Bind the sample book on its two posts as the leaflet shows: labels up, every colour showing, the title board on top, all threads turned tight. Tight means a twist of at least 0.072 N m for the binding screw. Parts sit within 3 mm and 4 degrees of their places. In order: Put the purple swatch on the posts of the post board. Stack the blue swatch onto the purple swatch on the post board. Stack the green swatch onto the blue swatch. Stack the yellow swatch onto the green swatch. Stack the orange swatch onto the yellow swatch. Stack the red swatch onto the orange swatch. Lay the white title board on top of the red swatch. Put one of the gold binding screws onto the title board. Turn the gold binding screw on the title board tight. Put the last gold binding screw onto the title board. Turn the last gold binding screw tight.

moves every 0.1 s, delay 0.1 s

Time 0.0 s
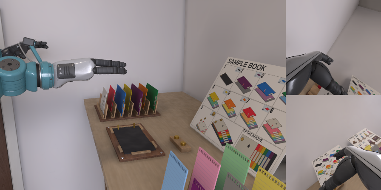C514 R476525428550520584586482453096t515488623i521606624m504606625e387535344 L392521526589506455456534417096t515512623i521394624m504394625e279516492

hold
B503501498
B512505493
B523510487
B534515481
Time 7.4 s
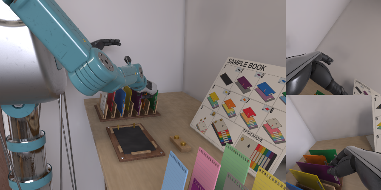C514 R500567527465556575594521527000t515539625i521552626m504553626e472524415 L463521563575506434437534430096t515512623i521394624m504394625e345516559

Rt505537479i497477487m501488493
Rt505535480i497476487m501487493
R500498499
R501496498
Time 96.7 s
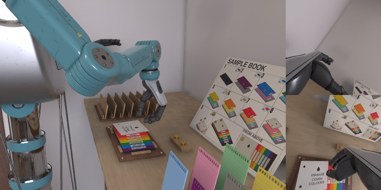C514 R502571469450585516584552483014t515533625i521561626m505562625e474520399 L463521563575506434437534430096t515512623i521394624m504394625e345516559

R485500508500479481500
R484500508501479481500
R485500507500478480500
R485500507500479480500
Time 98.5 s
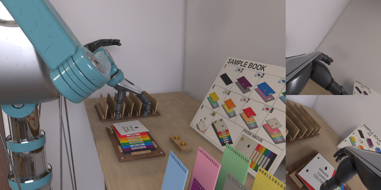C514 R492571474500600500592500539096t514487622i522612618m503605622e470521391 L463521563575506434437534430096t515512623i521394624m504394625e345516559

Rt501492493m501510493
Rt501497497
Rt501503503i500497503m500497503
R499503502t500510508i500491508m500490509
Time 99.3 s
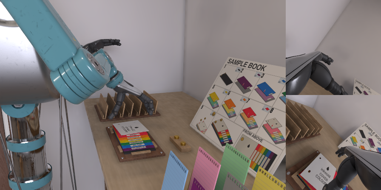C514 R491574476500600500592500539096t515476616i522617617m504617619e469523393 L463521563575506435437534430096t515512623i521394624m504394625e345516559

R497514508t500503502i500496502
R498513504t500503502i500499501m500499500
R499511501i499493503m500496501
R500508501t500495497i500499501m500499501
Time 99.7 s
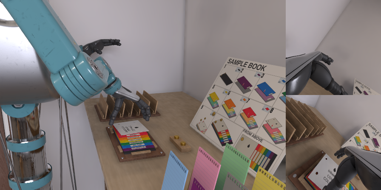C514 R489580480501600501592499539096t515481619i521612621m504612622e467525396 L463521563575506434437534430096t515512623i521394624m504394625e345516559

R500505500t500501500i500499500m500501500
Ri500503499m500501500
R500501500t501503502
Rt500501501
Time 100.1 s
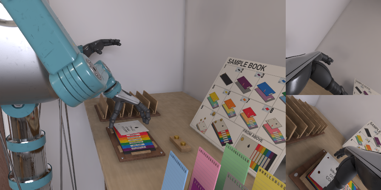C514 R489582480501600501592499539096t515481619i521610621m504612622e467525396 L463521563575506434437534430096t515512623i521394624m504394625e345516559

hold
Rt500503501i500496502m500498501
Rt500508504i500493503m500492503
Rt500510504m500490503
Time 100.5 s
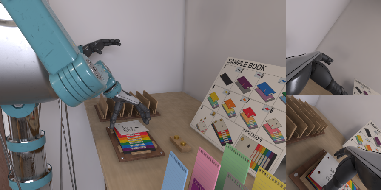C514 R489582480501600501592499539096t515483621i521610622m504611623e467525397 L463521563575506434437534430096t515512623i521394624m504394625e345516559

Rt500504502i500495502m500496502
Rt500503501m500497500
Rt500502501m500497500
Rt500503501i500497501m500497500
Rt500505501i500495501m500499500
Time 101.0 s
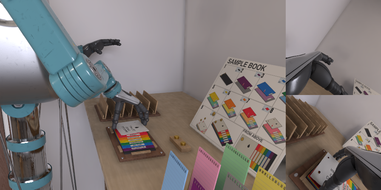C514 R489582480501600501592499539096t515490624i521603625m504602625e467525397 L463521563575506434437534430096t515512623i521394624m504394625e345516559

Rt500507502i500495502
R499500499500503500500i500496501m500499501
R499500498500506500500i500496501m500498501
R499501498500507500500
R499501498500507500500
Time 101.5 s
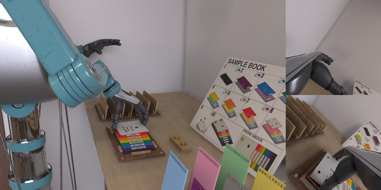C514 R489582480501600501593499536094t515492624i521602625m504602626e466526397 L463521563575506434437534430096t515512623i521394624m504394625e345516559

R500501496500506500500
R500502496500504500500
R500502498499499500500
R500502502499495500500
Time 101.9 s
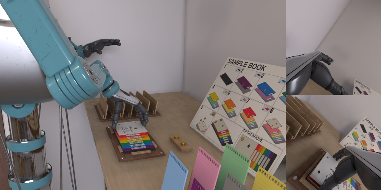C514 R489582479502600501596498528094t515493625i521601625m504602626e464527398 L463521563575506434437534430096t515512623i521394624m504394625e345516559

R499502504500495501500
R498502504500498501500
R498502501500503501500
R498502498500506500500
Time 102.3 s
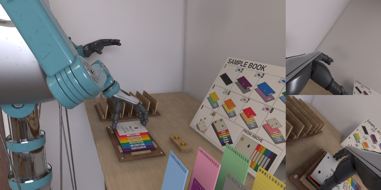C514 R489582480502600501595498533094t515493624i520601625m504602626e465527398 L463521563575506434437534430096t515512623i521394624m504394625e345516559

R498502496500506500500
R499502495499504501500
R500502498499498501500
R500503502500493501500e507495497
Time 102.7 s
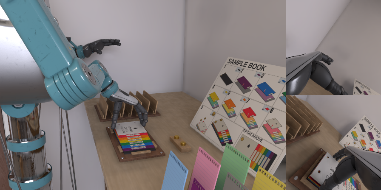C514 R488582479502600501597498526093t515494625i521601625m505602626e463528398 L463521563575506435437534430096t515512623i521394624m504394625e345516559

R499503504500493501500
R498503505
R498503501500502501500
R498503498500507501500
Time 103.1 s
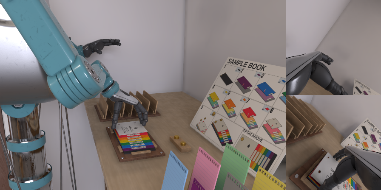C514 R488582480502600501595498533093t515493625i520601625m504602626e465527398 L463521563575506434437534430096t515512623i521394624m504394625e345516558

R499503496499506501500
R500503496499503501500
hold
hold
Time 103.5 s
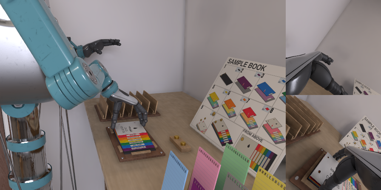C514 R488582479502600501597498526093t515493625i522601625m505602626e464528398 L463521563575506435437534430096t515512623i521394624m504394625e345516559

hold
Rt500502501i500498501m500499500
R500502497t499500500i500499500m500499500
R500501497t500499500i500501500m500501500
R500500498t500498499i500501499m500502500
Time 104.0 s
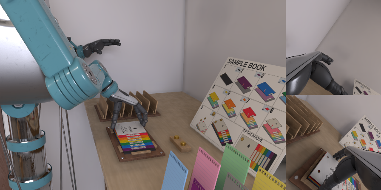C514 R488582478502600501597498526094t515493625i522601626m505602625e464528398 L463521563575506434437534430096t515512623i521394624m504394625e345516559

R500496500t500497499i500504499m500503500
R501492500t500496499i500504499m500504500
R502490499500499500500t500492497i500510495m500507497
R504489496500496500500
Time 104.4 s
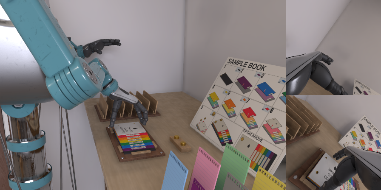C514 R488580478501600500597499526096t515489623i522604625m505606626e464527398 L463521563575506434437534430096t515512623i521394624m504394625e345516559

R507485494500493501500t501494497
R508482492500491501500m499502499
R507484493500492501500
R505489495500494500500
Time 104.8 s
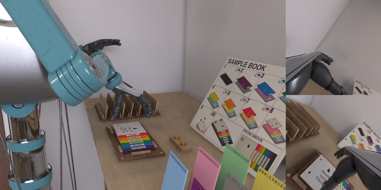C514 R491573475500600501593499536096t515482620i522611621m504611623e468524393 L463521563575506434437534430096t515512623i521394624m504394625e345516559

R503495497500497500500
Rt500500499
R500500500
hold
hold
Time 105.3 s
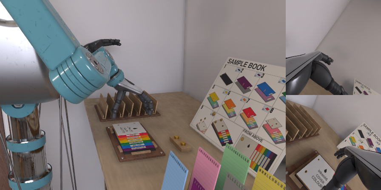C514 R492571474500600501592500539096t516483620i522611621m504611622e469522390 L463521563575506435437534430096t515512623i521394624m504394625e345516559

Rt500500501i499499501m500493501
Rt500502502i497498502m500468497
Rt500504502i495496502m501444479
Rt500505502i495495502m502443456
hold
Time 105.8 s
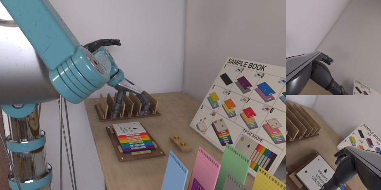C514 R492571474500600501592500539087t516485622i518608623m504566612e469522390 L463521563575506434437534430096t515512623i521394624m504394625e345516559

hold
Rm501497493
Rm500499494
Rm500500495
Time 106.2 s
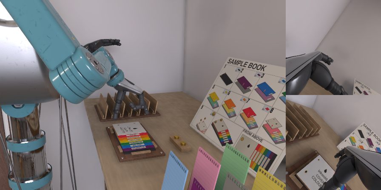C514 R492571474500600501592500539072t516488623i516606624m506543579e469522390 L463521563575506434437534430096t515512623i521394624m504394625e345516559

hold
Rt499506502i499493502
R503501499500498500500t499513502i499487502
R506501497500496500500t500515500i500484498e506493495
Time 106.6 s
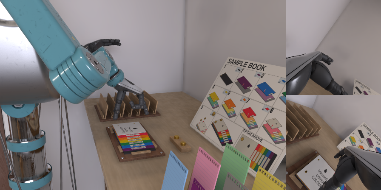C514 R492571474500600501592500540068t515490624i515602625m506544575e469522390 L463521563575506434437534430096t515512623i521394624m504394625e345516559

R511502495500494500500t500512498i500488495
R515503494500491500500t500508494i500490489
R518503493499488500500t500509488i501489485
R519503492500487500500t501510485i501489488
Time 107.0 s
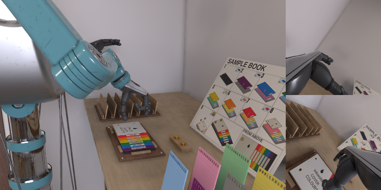C514 R497573472500600500587500549042t515507621i515584617m506544575e472518387 L463521563575506434437534430096t515512623i521394624m504394625e345516559

R520503492500486500500t501510487i501490493
R520503491500486500500t501512493i501491498
R520503491500487500500t501510497i501494499
R520503491500487500500t501504499i501496500
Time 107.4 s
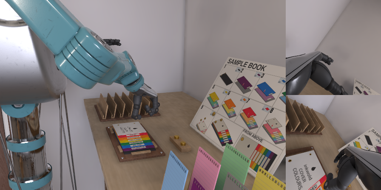C514 R505574469500600500575500566022t516520607i517570608m506544575e476512382 L463521563575506434437534430096t515512623i521394624m504394625e345516559

R520502492500487500500t500501500i500498500
R521502492500487500500
R521502492500487501500t500502500
R520503491500487501500t500500499i500498500
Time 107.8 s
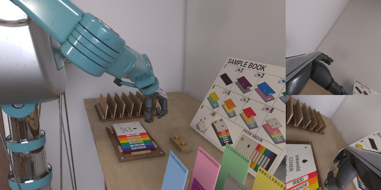C514 R514575465500600499561500579018t517523607i517568608m506544574e479505380 L463521563575506435437534430096t515512623i521394624m504394625e345516559

R520503491500487500500t501503499i501495499m500500498
R520503492500486500500t500501500i500499500m501500500e514481505
R520504492500487500500t500503500i500498499m500500499e514482508
R519505492500488500500t500501500i499502500m500500501
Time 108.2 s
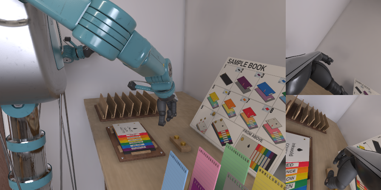C514 R523576462500600499544501590014t517526606i518565607m506544574e485498381 L463521563575506435437534430096t515512623i521394624m504394625e345516559

R516507493500489500500i500502500
R514509495500491500500
R510510496500493500500
R506508498501496500500
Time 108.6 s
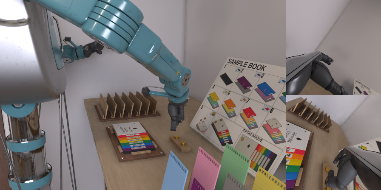C514 R530580459500600499531501595014t517526606i517567607m506544574e488495385 L463521563575506435437534430096t515512623i521394624m504394625e345516558

R502504499501498500500
hold
hold
R500501500
hold
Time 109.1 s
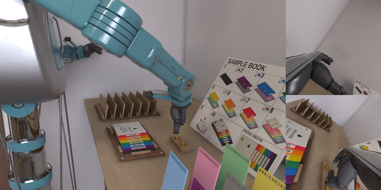C514 R530581459500600500528500596014t517526606i517568607m506544574e488497386 L463521563575506435437534430096t515512623i521394624m504394625e345515558

hold
hold
R499506504499500500500
R499513507
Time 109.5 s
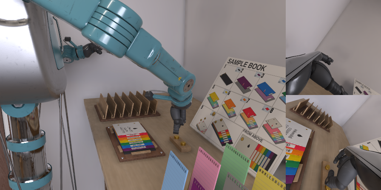C514 R531581459500600500528500596014t517526606i517568607m506544574e488498386 L463521563575506434437534430096t515512623i521394624m504394625e345515558

R499516506
R500515502
R500512501
R500508500
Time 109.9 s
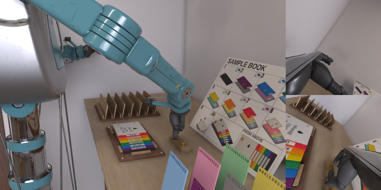C514 R530588460500600499528501596014t517526606i517568607m506544574e487501390 L463521563575506435437534430096t515512623i521394624m504394625e345515558

hold
hold
hold
Rt500505500i500495500
Rt500511500i501489500
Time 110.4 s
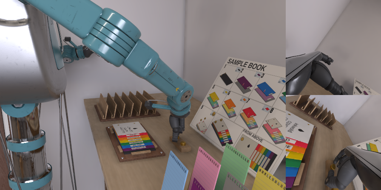C514 R530589461500600499528501596014t517526606i517567607m506544574e487503391 L463521563575506434437534430096t515512623i521394624m504394625e345515558

Rt500501500i500499500
Rt501502499i501498498m500500498
Rt500496500i500499499m500501500
Rt500500499i500495499m500500499
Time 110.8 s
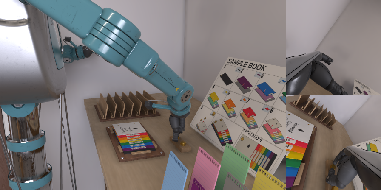C514 R530589461500600499528501596007t518531606i518562607m506544573e487503391 L463521563575506434437534430096t515512623i521394624m504394625e345516558

Rt500502499i501494499m500500497
Rt500504501i500500501m500500501
Rt500502501i499502501
Rt501500500i500499500m500500502
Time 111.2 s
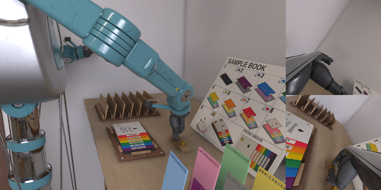C514 R530589461500600499528501596004t517532606i518560607m506544572e487503391 L463521563575506434437534430096t515512623i521394624m504394625e345516558

R500501500t501502498i501496498m500500498
Rt500503498i501493497m500500497
Ri501495498m500500497
Rt500504499i501494498m500500497
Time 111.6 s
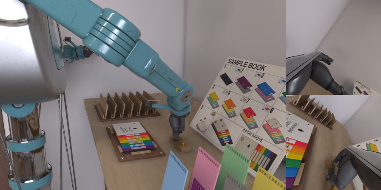C514 R530589461500600499528501596004t518533605i518559607m506544571e487503391 L463521563575506434437534430096t515512623i521394624m504394625e345516558

Rm500500497
Rm500500497
R500499500m500500497
R500497500
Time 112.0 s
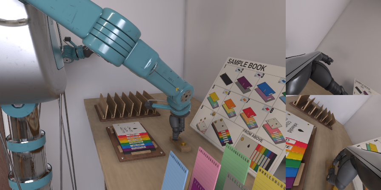C514 R530589461500600499528501596004t518533606i519559608m506544568e487503391 L463521563575506434437534430096t515512623i521394624m504394625e345515558

R500494500t500504498m500500497
R500491500
R498488501500493500500
R495484504500480500500m500501498
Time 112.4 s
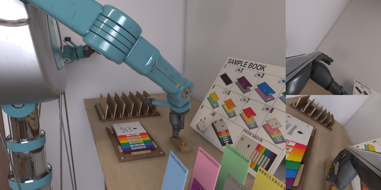C514 R530586461500600499527501596003t518533606i518559608m506544565e487501390 L463521563575506434437534430096t515512623i521394624m504394625e345516558

R489484508500468500500e505498510
R483488513500462500500e507500520
R477492518500457500500e507502529
R472495522500454500500e507503538
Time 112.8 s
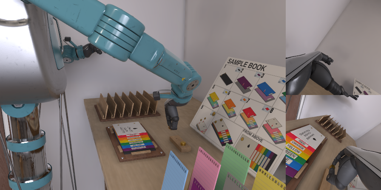C514 R524581465501600499480501598004t518533606i518559608m506545563e489500394 L463521563575506435437534430096t515512623i521394624m504394625e345516558

R469497524500451500500e507501546
R466499525500448500500e505500553
R465500526499447500500e501499559
R465500526499446500500
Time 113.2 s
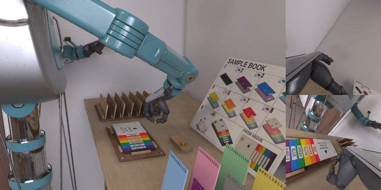C514 R511580475501600501420500560004t518533606i519559608m506545563e491501412 L463521563575506435437534430096t515512623i521394624m504394625e345516558

R467500524499446500500
R470501522499446500500
R475502519499448499500
R479503515499450499500
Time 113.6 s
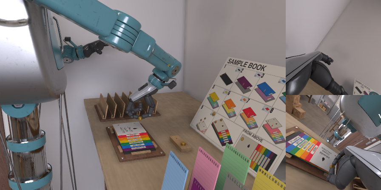C514 R497580485500600501401500485004t518533606i519559608m506545563e487501438 L463521563575506435437534430096t515512623i521394624m504394625e345516558

R486503510499452499500
R492503506499455499500
R497503503499460499500
R499503501499466500500
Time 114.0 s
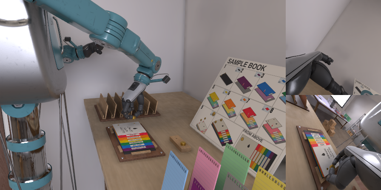C514 R492581488500600501433501426004t518533606i519559608m506545563e477500455 L463521563575506435437534430096t515512623i521394624m504394625e345516558

R500503500499474500500e498497504
R500502500500486500500
hold
hold
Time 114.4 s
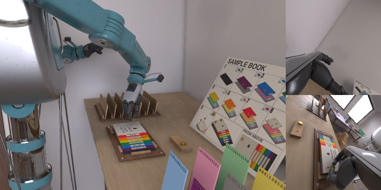C514 R492582489499600500459500409004t518533606i518559608m506545563e476499457 L463521563575506434437534430096t515512623i521394624m504394625e345516559

hold
hold
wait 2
R500500498
R501501498500500499500
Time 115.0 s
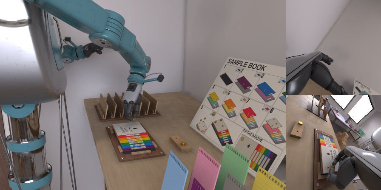C514 R492582488500600500458500409004t518533606i519559608m506545563e476499457 L463521563575506434437534430096t515512623i521394624m504394625e345516559

hold
hold
hold
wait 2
R500499500 L500503500e500498506
